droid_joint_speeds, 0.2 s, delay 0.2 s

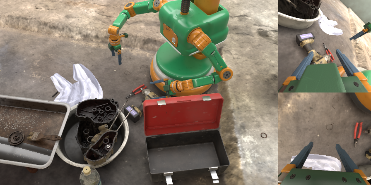R joints 40 56 -52 100 64 -88 35, 345 -252 148, 0 0 -100, 0 100 0, 80. L joints -35 33 -1 125 67 -41 -9, 296 101 161, 53 -64 -56, -32 -76 56, 80. Torso joints 131. Camera 890 945 1459, -31 -53 -79, -85 52 -1

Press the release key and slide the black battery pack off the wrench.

[0.06, 0.03, 0.02, 0.06, 0.06, -0.07, 0.02, 0.00, -0.02, 0.02, 0.06, 0.12, -0.04, -0.07, 0.12, 0.00, -0.086]
